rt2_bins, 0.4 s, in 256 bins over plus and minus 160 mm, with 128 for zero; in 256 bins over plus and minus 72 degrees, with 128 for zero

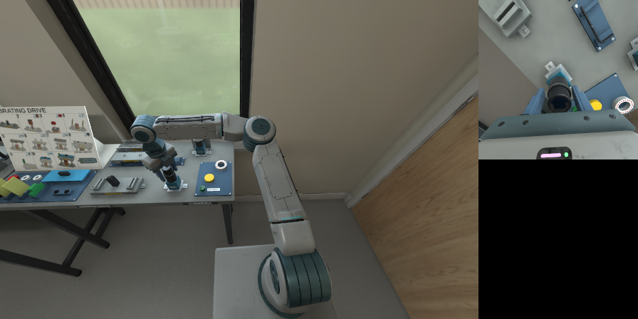R 434 409 901, 1 0 -100, 82 -57 1, 54. Base. Camera 3 145 1420, 69 -5 -73, -7 -100 0

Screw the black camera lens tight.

0 128 128 128 128 128 128 181 128 128 128
